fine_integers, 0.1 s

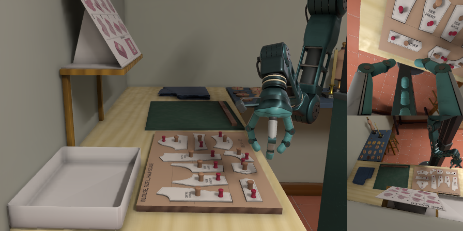R -70 344 127, 0 1 -100, 77 -64 -1, 50, tips 0 -33 152, 29 17 152, -29 17 152. Base. Camera -716 971 455, 85 -46 -27, -47 -88 0
-7046,34409,12681,-28389,-13218,-40,4970,0,-3325,15248,2873,1659,15210,-2859,1651,15224,0,0,0

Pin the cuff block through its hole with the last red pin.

-6896,34065,12612,-28442,-13254,-39,4956,0,-3333,15246,2895,1647,15204,-2918,1627,15221,-7,-1,2
